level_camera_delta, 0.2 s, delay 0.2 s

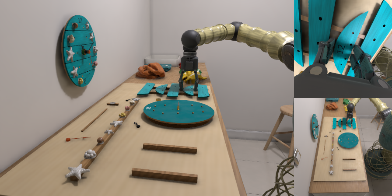R 205 274 1132, 0 100 -1, 98 0 -19, 56. Base. Camera 317, 0 28 96, 100 1 0

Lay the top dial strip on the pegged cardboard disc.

R500499500500500500487 B500500500
